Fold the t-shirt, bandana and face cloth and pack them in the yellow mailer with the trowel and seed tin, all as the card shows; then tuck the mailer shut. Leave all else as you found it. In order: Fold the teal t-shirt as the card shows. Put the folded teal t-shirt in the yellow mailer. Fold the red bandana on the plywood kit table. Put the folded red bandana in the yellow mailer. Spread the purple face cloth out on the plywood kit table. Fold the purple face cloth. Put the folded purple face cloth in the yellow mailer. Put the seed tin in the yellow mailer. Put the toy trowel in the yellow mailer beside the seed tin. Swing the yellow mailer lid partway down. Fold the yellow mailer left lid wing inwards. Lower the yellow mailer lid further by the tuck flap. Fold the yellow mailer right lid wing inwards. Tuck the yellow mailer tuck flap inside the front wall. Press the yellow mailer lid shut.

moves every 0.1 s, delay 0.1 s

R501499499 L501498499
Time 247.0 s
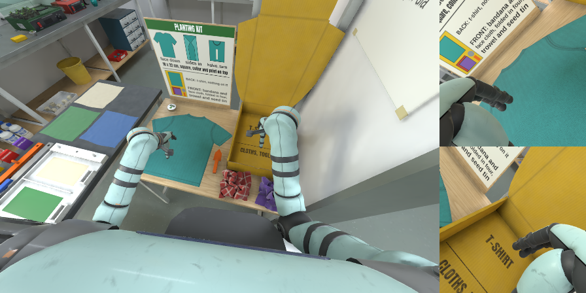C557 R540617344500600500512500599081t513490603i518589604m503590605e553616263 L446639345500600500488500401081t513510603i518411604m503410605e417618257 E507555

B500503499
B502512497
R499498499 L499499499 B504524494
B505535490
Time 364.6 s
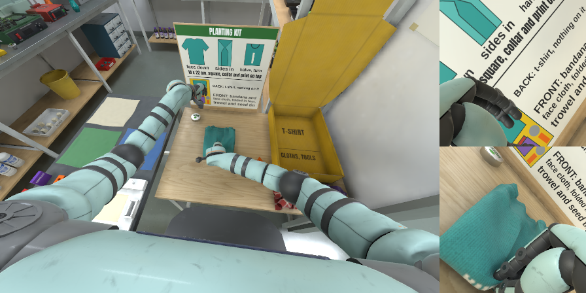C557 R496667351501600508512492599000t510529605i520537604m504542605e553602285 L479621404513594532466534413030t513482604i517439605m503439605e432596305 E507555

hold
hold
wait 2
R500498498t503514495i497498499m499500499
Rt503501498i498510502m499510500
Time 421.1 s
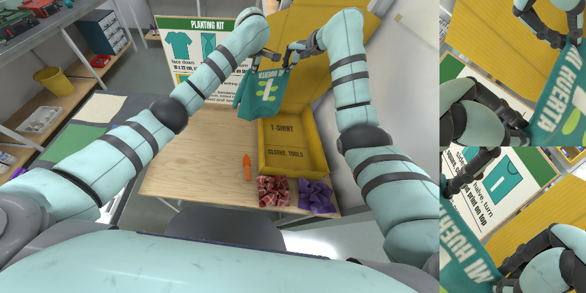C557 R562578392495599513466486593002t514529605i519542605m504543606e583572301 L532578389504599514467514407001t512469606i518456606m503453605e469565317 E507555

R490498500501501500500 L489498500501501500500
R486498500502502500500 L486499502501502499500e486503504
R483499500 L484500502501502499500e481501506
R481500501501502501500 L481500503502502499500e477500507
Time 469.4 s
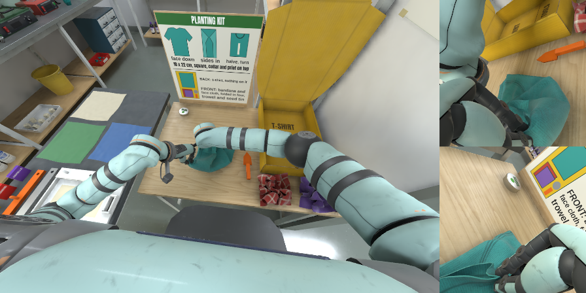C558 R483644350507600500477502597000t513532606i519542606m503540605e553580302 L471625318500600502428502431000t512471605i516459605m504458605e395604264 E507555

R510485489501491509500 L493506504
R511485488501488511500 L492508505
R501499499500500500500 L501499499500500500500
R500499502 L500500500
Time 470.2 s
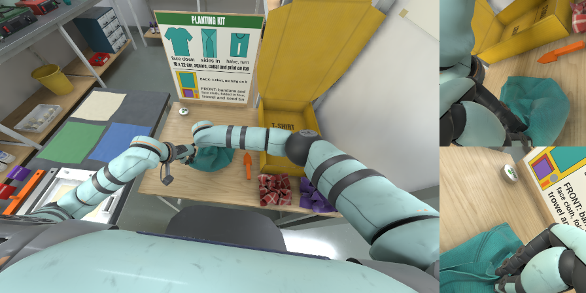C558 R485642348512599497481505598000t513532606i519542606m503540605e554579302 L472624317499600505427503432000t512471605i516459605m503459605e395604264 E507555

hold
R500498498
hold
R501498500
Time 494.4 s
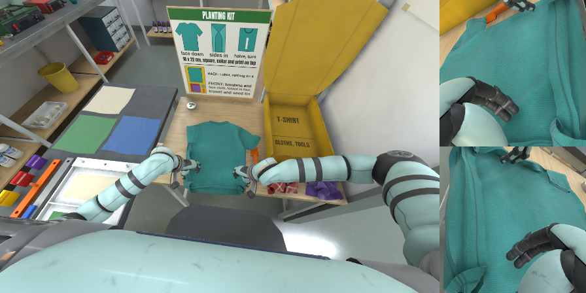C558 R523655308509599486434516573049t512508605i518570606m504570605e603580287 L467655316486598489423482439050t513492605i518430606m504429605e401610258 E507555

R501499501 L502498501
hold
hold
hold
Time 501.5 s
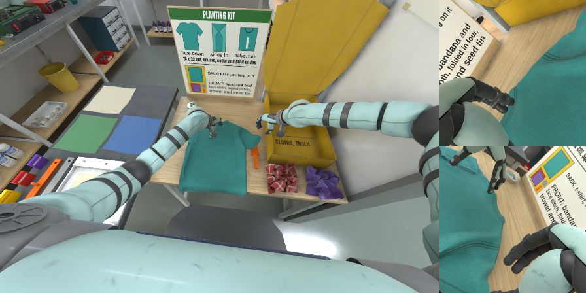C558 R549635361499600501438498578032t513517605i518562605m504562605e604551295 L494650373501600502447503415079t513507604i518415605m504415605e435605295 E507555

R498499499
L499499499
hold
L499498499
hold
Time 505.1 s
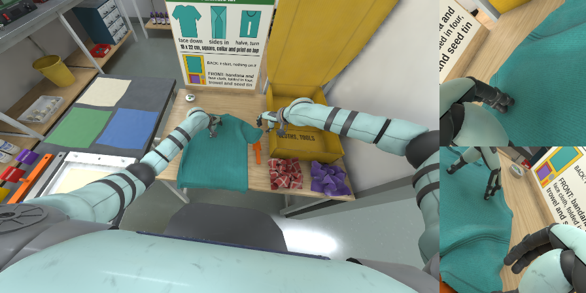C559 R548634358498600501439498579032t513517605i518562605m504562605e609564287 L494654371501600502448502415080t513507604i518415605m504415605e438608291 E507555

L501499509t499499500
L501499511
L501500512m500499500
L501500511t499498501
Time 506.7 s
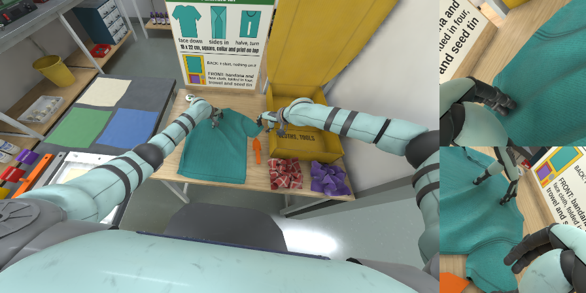C559 R548634358498600501439498579032t513517605i518562605m504562605e609564288 L496654384501600501448502415068t512501606i518420606m504420605e445598302 E507555

R500499500 L499490496501502500500t501492501i500504501m500502500
R500500500500499499500 L499482495501504500500t501487501i500508501m500504500
R499500500 L500479493501504500500m500504500
R499499500501499500500 L501481490500505499500t500493500i500505500m500503500
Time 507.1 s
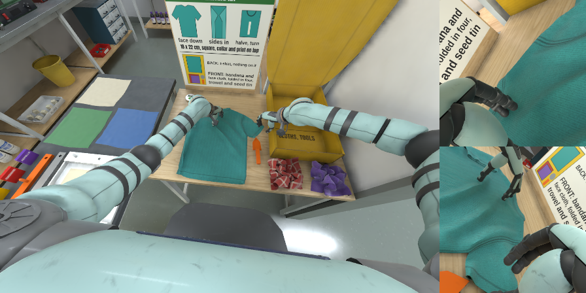C559 R549635358499600501438499579032t513517605i518562605m504562605e608564287 L495650383501600502445502416060t513494606i518423607m504421605e443599301 E507555

R499499500 L501486489500506499500t499510498i500494498m500503500
L501493492500504500500t499506498i500499498m500508500
L500497497t500501498i500504498m500512500
R500499499 Lt500494499i500509499m500512500
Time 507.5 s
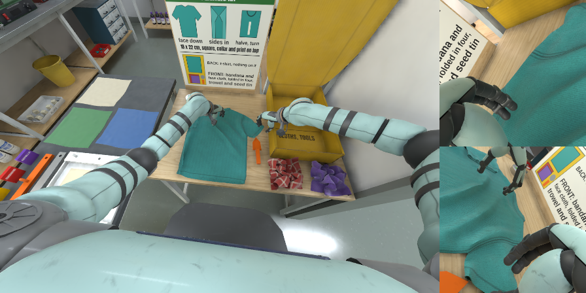C559 R549635358499600502437498578032t513517605i518562605m504562605e608565288 L496645379501600502439503421057t512495605i518424606m504427605e440600299 E507555

Lt500491500i500512500m500505500
Lt500490500i500506500m500504500
Lt500496500i500505500
Lt500497500i500504500 B506501500
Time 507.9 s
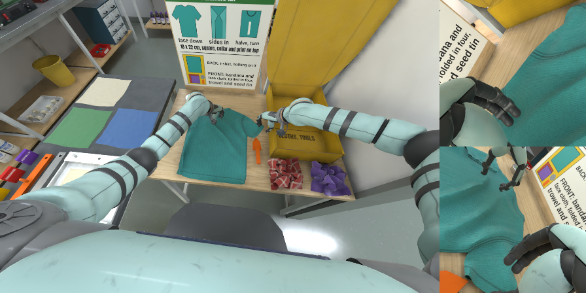C559 R549635358499600502437498578032t513517605i518562605m504562605e608565287 L496645379501600502439502421036t513485605i518436605m504438605e440600299 E507555

Lt500498500i500502500 B518502500
Lt500500499m500501500 B529502499
Lt500498500i500501500 B531503499
Lt500492498i500505499m500503499 B523502500
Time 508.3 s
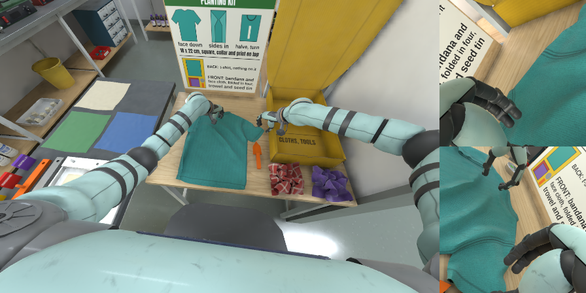C559 R549635360499600502437498578032t513517605i518562605m504562605e608565288 L496644381501600502439503421032t513484604i518438605m504439605e441600300 E507555

Lt500500501i500499500m499500500 B510501500
Lt500501500i500499500m500499500
hold
hold
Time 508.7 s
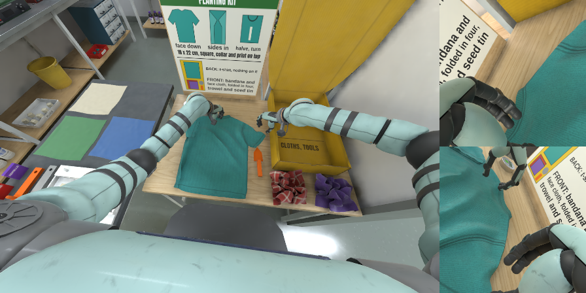C559 R549635357499600502437498578032t513517605i518562605m504562605e609564286 L496644378501600502439502421030t513482604i518439605m503440605e440601298 E507555

hold
hold
hold
hold
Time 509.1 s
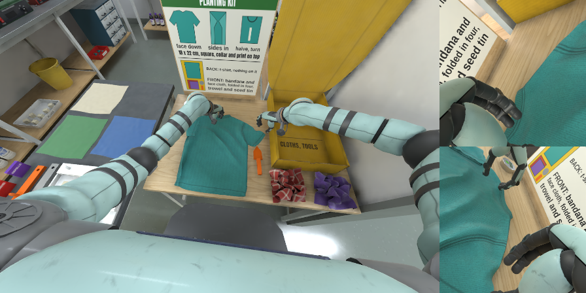C559 R549635359499600501437498578032t513517605i518562605m504562605e608565287 L496645380501600502439502421031t513482604i518439605m504439605e440600299 E507555

hold
hold
R499499499 L501496492500502500500
R499501501500500499500 L503494487500504500500
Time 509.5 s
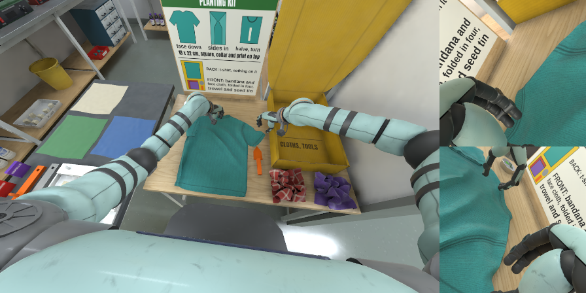C559 R549635359499600502437498578032t513517605i518562605m504562605e608565288 L496644379501600502439502421031t513482604i518439605m504439605e440600300 E507555

R498502500501500499500 L504493483500506500500
R498501499501500499500 L505492478500507500500
R498501499501500499500 L506491473500508500500
R498502499502501498500 L507491470500509500500
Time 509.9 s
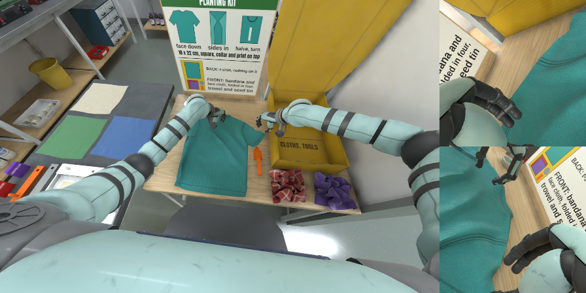C559 R548636359500600502437498578032t513517605i518562605m504562605e608565287 L498642372501600502433502426031t513482604i518439605m504439605e437603296 E507555

R498503499 L508491468499510500500
R498503500501500498500 L509491466499511500500
R498503500501500498500 L509492464500511500500
R498503500502501498500 L510493461499512499500
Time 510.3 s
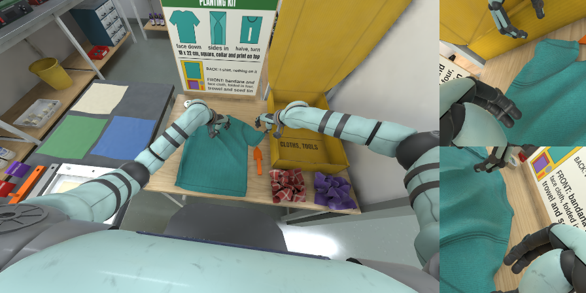C559 R548638359503600505438498578032t513517605i518562605m504562605e607567288 L502638356501600502421502439031t513482604i518439605m504439605e433607291 E507555

R498504500502502498500 L511494459499513499500
R498504500 L511495459500513500500
R499504500501501499500 L512497457499514500500
R499504500502502498500 L513499456499515500500
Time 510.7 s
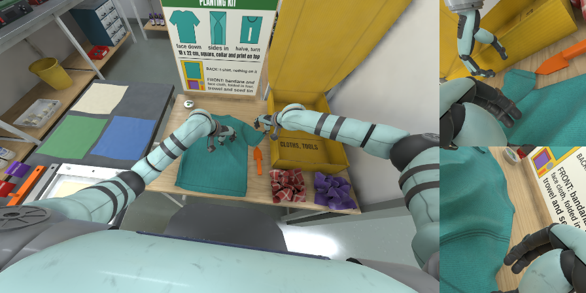C559 R547641360505600506439498579032t513517605i518562605m504562605e605569288 L507636339502600502411503455031t513482604i518439605m504439605e430610285 E507555

R499504500502502498500 L513501456499514500500e500507487
R499505500501502498500 L513502455499514500500e502508486
R499505500501501498500 L514503456500514500500
R499505499 L513504458499513500500
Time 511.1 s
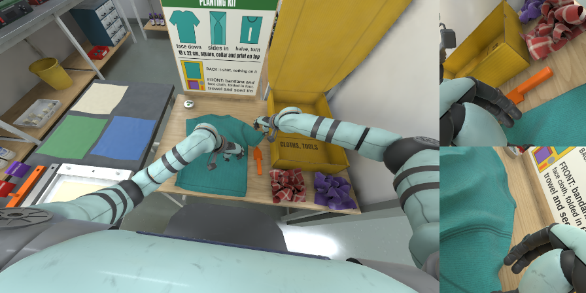C559 R547643360508599508441498581032t513517605i518562605m504562605e604572288 L512637321502600501404502473031t513482604i518439605m504439605e429614279 E507555

R499505499 L511505462499513500500
R499505500 L510506466500512500500
R500505500 L508506472500511499500
R500504499 L506507477499510499500
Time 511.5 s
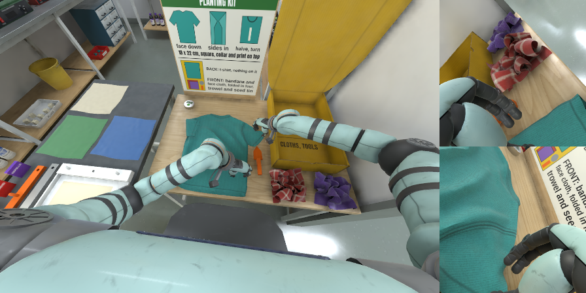C559 R547646361509599509442498581032t513517605i518562605m504562605e603574288 L518640303502600501400502494031t513482604i518439605m504439605e430616275 E507555

R499504499 L504510481499508500500e502503493
R499503499 L502512485500506500500
R500502499 L501514489500505500500
R499502499 L501515492
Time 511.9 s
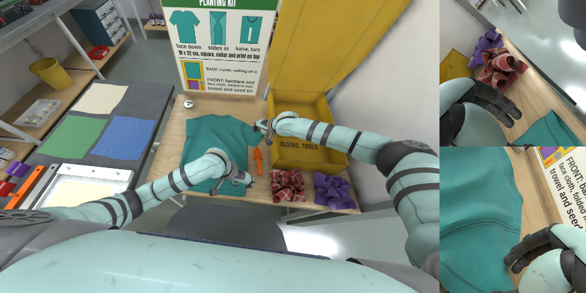C559 R547649361509599509441498581032t513517605i518562605m504562605e602575288 L520646296503600500400503506031t513482604i518439605m504439605e430617272 E507555

L500509496500502500500
L499502499500501500500
hold
hold
R500498499
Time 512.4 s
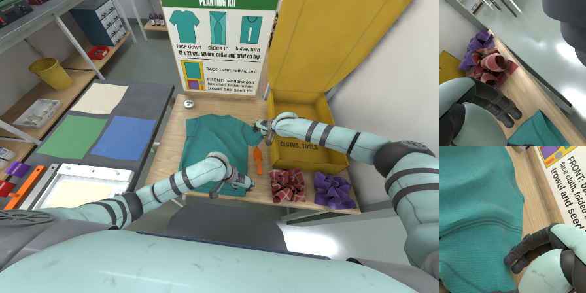C559 R547649361509599509441498581032t513517605i518562605m504562605e602576288 L520649294502600500400502508031t513482604i518439605m504439605e430617271 E507555

hold
hold
R500498500
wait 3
R499501499 L499502498
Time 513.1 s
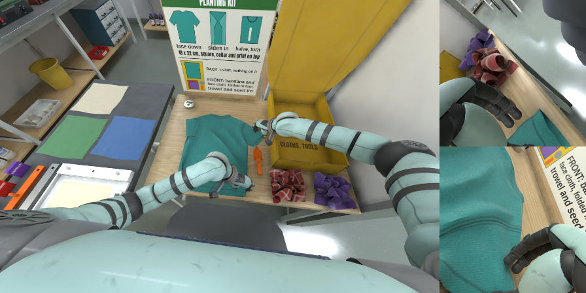C559 R547649361509599509441498581032t513517605i518562605m504562605e602576288 L520649294502600500400502508031t513482604i518439605m504439605e430617271 E507555

R499504499500501501500 L499505498
R500506499 L499506498
R500505499500500501500 L498505498
R499502499 L499502499
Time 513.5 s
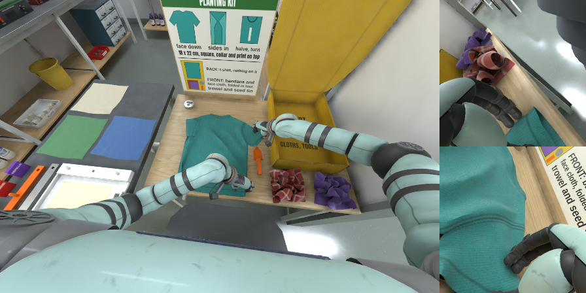C559 R547651361508599508442498582032t513517605i518562605m504562605e601577288 L520652294502600500400502508031t513482604i518439605m504439605e430618270 E507555

L500500499
hold
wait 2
R500499500 L499499499
R500500500 L499500499
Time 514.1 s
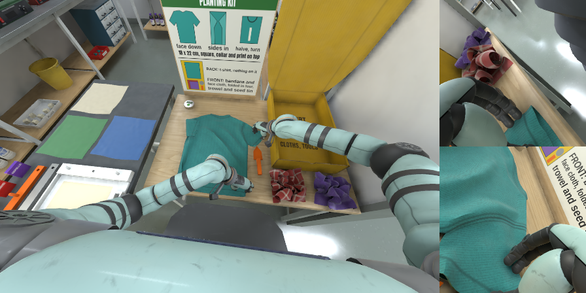C559 R547652361507599508442497581032t513517605i518562605m504562605e601578288 L520653294502600500400502508031t513482604i518439605m504439605e430618269 E507555

L499501499
L500501499
R499499499 L500501499
R499500499 L499501499
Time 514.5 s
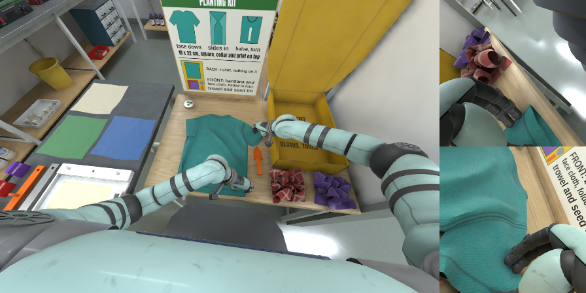C559 R547653361507599508442497581032t513517605i518562605m504562605e600578288 L520653294502600500400502508031t513482604i518439605m504439605e430618269 E507555

hold
L500500500
hold
hold
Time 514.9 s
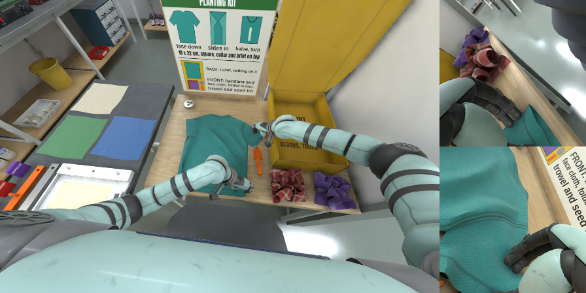C559 R547653361507599508442497581032t513517605i518562605m504562605e600578288 L520654294502600500400502508031t513482604i518439605m504439605e430618269 E507555

Rt500503500i500498500m500498500 L499499499
R499500500t500505500i500496500m500496500 L498500499t500499500
R498500501t500505500i500496500m500496500 L497500499
R498500501t500505500i500496500m500496500 L496500500t500500501
R498500502t500504500i500496500m500496500 L496500500
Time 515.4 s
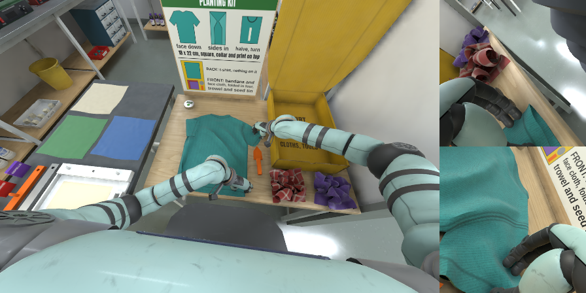C559 R547654362507599508442497581025t513521605i518558605m504558605e599578288 L519654294502600500400502508029t513481604i518439605m504439605e429618269 E507555

R498500502t500504500i500496500m500496500 L497500500
R498501501t500504500i500496500m500496500 L497501500t500503501
R498500501t500505500i500496500m500496500 L496501500
R498500502t501505500i500496500m500496500 L496501500t499505500
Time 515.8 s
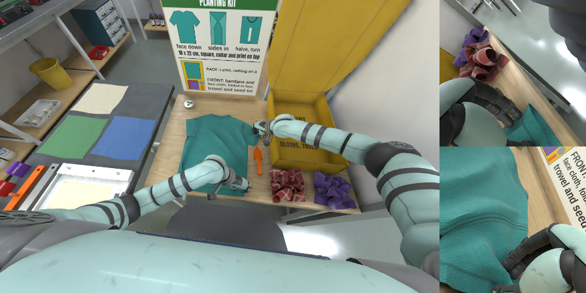C559 R546654363507599508442497581015t512525605i518553605m504553605e598578290 L518654294502600500400502508027t513478604i518439605m504439605e428618269 E507555

R498501502t501505500i500496500m500496500 L496501500t499506500
R498500501t500505500i500496500m500495500 L496501500t499507500
R498500501t500506500i500496500m500495500 L496501500
R498500502t501506500i500495500m500495500 L496501500t500506501
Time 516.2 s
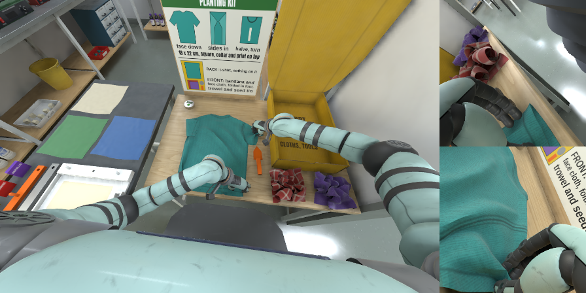C559 R545654364507599508442497581007t512530605i518549605m504549605e597578290 L517654294502600500400502508029t512480604i518439605m504439605e427618269 E507555

Rt501507500i500495500m500495500
Ri500495500m500495500
Rt501503498i500494499m500494499
Rt501503498i500493498m500493499 Lt501505501
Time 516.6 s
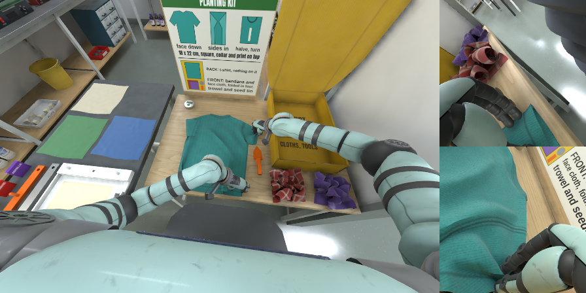C559 R545653365507599508442497581001t512531606i518546606m504545607e597578291 L516654294502600500400502508030t512482604i518439605m504439605e427617269 E507555

Rt501510497i499495498m500497498
Rt502516496i499493497m500497497
Rt502522493i498491496m500495496
Rt503522493i498489496
L499501500
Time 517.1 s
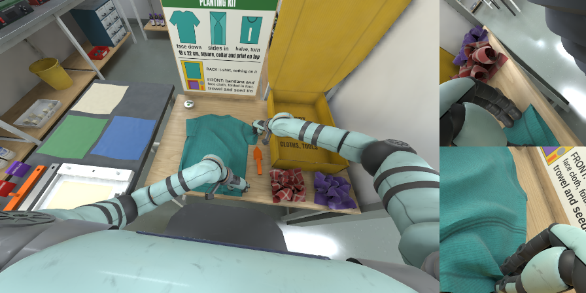C559 R545654365507599508442497581000t511532606i518544606m503545606e597578291 L516654294502600500400502508031t512482605i518439605m504439605e427617269 E507555

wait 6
Lt501504500
hold
hold
Lt501503501
hold
hold
hold
hold
